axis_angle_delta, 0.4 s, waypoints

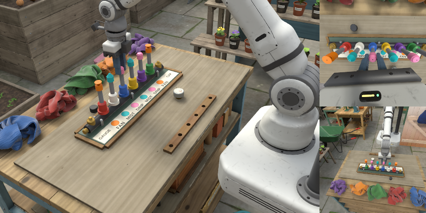R 639 67 168, 0 0 -100, 21 -98 0, 22. Base. Camera -104 746 752, 51 -61 -61, -78 -62 -4

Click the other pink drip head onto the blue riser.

position: 0.0 0.0 0.2; rotation: -0.53 0.85 0.00 0.5; gripper: 3.7
base: 0.0 0.0 0.0
